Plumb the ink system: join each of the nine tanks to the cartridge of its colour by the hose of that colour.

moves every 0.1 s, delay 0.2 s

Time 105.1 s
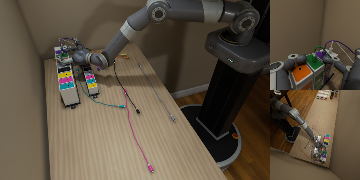C545 R391670499406506534534500594046t500463658i530624657m500532660r470627655e524594475

R518487471491501493500r500501499
R517485468488501490500r500500499
R515485469486501489500r500499501
R515484470486501488500r500497503
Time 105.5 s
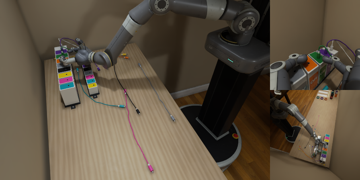C545 R397667493407512534534504594043t500466658i530624657m500532660r470629652e527581473

R516484472486501488500r500497504
R521480478487499487500
R526478489488496487500
R531477505492492487500
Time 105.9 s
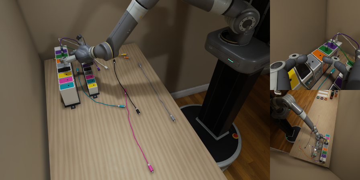C545 R406660477411536529537518591043t500466658i530624657m500532660r470628654e533562470

R535481519495489487500
R534491525495488488500
R531502527493488488500
R526512526491489487500
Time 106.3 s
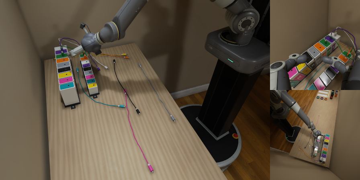C545 R419651477418555515532523592043t500466658i530624657m500532660r470624658e545543478

R522516525490491487500
R519516523489494486500
R517516522490496486500
R516516520492497485500
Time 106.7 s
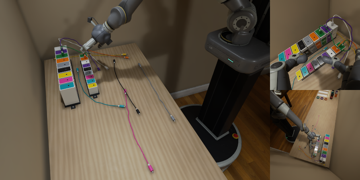C545 R432655487429570495522529593043t500466658i530624657m500532660r470624658e553539499

R515516518494498484500
R513517516497499483500
R512519514500500483500
R511519513503500482500
